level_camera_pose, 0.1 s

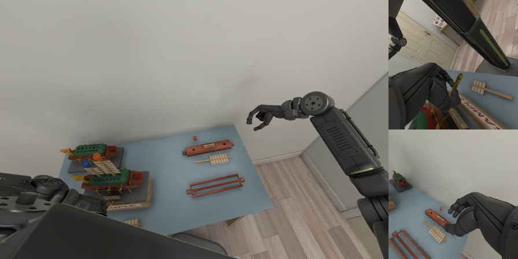R 222 464 381, -45 87 -22, -42 0 91, 22, tips 13 22 104, 20 57 106, 5 57 105, -8 33 56, -18 33 50. L -320 623 110, 13 98 14, -91 6 40, 0, tips 15 -29 90, 16 -46 92, 6 -37 53, -9 -35 48, -18 -35 43. Base. Head 15 52. Camera 789, 0 79 61, 100 0 0
R555616345455587478458500591022t500500500i500500500m500500500r500500500l500500500 L420656277513598514409506540000t500500500i500500500m500500500r500500500l500500500 B500500500 E500500

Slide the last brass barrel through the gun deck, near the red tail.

R555616345455587479458500591022i500501500 L403653280509598515408503539000t500495498i501505497l501501501
